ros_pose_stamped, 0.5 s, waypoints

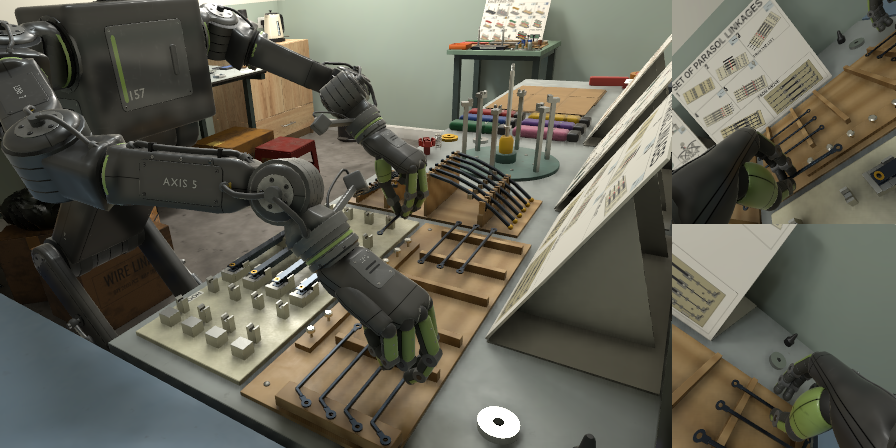R 732 -232 46, 8 1 -100, 100 1 8, 17, tips 15 31 125, 24 63 126, 6 62 126, -10 40 66, -22 39 60. L 563 106 60, 9 0 -100, -100 0 -9, 0, tips 15 -39 124, 24 -53 126, 7 -53 125, -10 -41 57, -22 -41 52. Base. Camera 934 -618 420, -52 74 -43, 83 56 -6
right_pose: {position: {x: 0.7323, y: -0.2317, z: 0.0457}, orientation: {x: 0.704, y: 0.709, z: 0.032, w: 0.028}}
right_gripper: {position: 0.0166}
right_thumb: {thumb_x: 0.0149, thumb_y: 0.0309, thumb_z: 0.1246}
right_index: {index_x: 0.0241, index_y: 0.0626, index_z: 0.1255}
right_middle: {middle_x: 0.0059, middle_y: 0.0625, middle_z: 0.1257}
right_ring: {ring_x: -0.0099, ring_y: 0.0401, ring_z: 0.0663}
right_little: {little_x: -0.0216, little_y: 0.0387, little_z: 0.0596}
left_pose: {position: {x: 0.5627, y: 0.1059, z: 0.0604}, orientation: {x: -0.708, y: 0.705, z: -0.033, w: 0.033}}
left_gripper: {position: 0.0000}
left_thumb: {thumb_x: 0.0153, thumb_y: -0.0390, thumb_z: 0.1240}
left_index: {index_x: 0.0237, index_y: -0.0533, index_z: 0.1257}
left_middle: {middle_x: 0.0069, middle_y: -0.0535, middle_z: 0.1249}
left_ring: {ring_x: -0.0096, ring_y: -0.0408, ring_z: 0.0571}
left_little: {little_x: -0.0215, little_y: -0.0407, little_z: 0.0521}
base: {forward: 0.0000, left: 0.0000, turn_left: 0.000}

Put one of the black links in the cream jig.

right_pose: {position: {x: 0.7321, y: -0.2318, z: 0.0456}, orientation: {x: 0.704, y: 0.709, z: 0.031, w: 0.028}}
right_gripper: {position: 0.0169}
right_thumb: {thumb_x: 0.0150, thumb_y: 0.0306, thumb_z: 0.1246}
right_middle: {middle_x: 0.0059, middle_y: 0.0620, middle_z: 0.1258}
right_ring: {ring_x: -0.0100, ring_y: 0.0403, ring_z: 0.0655}
right_little: {little_x: -0.0214, little_y: 0.0387, little_z: 0.0597}
left_pose: {position: {x: 0.4382, y: 0.1048, z: 0.0593}, orientation: {x: -0.708, y: 0.705, z: -0.029, w: 0.030}}
left_thumb: {thumb_x: 0.0162, thumb_y: -0.0510, thumb_z: 0.1200}
left_index: {index_x: 0.0222, index_y: -0.0470, index_z: 0.1235}
left_middle: {middle_x: 0.0059, middle_y: -0.0483, middle_z: 0.1220}
left_ring: {ring_x: -0.0106, ring_y: -0.0422, ring_z: 0.0558}
left_little: {little_x: -0.0217, little_y: -0.0422, little_z: 0.0506}
